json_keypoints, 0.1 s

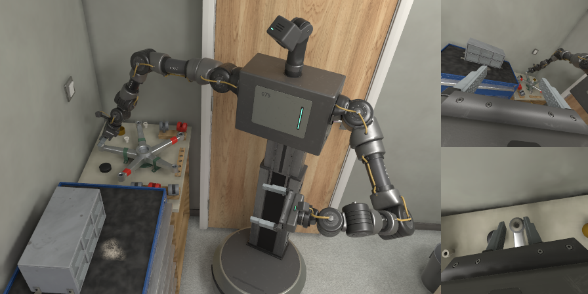R 203 -866 113, 27 -50 -82, -88 -48 0, 38. L 518 85 482, 7 -99 -7, -97 -9 23, 110. Base. Camera 1289 292 1360, -70 -32 -64, -45 89 4
{"right": {"points": [169.8, -805.4, 211.2, 227.9, -851.8, 112.7, 177.4, -879.5, 112.9]}, "left": {"points": [509.8, 204.3, 490.3, 455.2, 79.4, 496.7, 581.3, 90.5, 466.9]}, "base": [0.0, 0.0, 0.000]}

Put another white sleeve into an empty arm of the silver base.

{"right": {"points": [186.2, -793.7, 244.2, 245.0, -832.1, 142.8, 196.6, -863.3, 142.9]}, "left": {"points": [509.2, 205.2, 490.4, 454.6, 80.3, 496.9, 580.7, 91.4, 467.1]}, "base": [-0.1, 0.0, 0.000]}
